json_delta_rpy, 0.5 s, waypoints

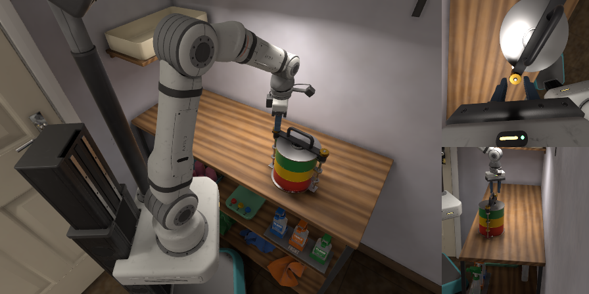R 394 320 231, 0 0 -100, -21 -98 0, 35. Base. Camera 236 -379 810, -5 72 -70, 100 0 -7

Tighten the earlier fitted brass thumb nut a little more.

{"arm": {"position": {"x": -30.3, "y": 3.2, "z": 59.5}, "grip": 0.45}, "base": {"forward": 0.1, "left": 0.0, "turn_left": 0.0}}
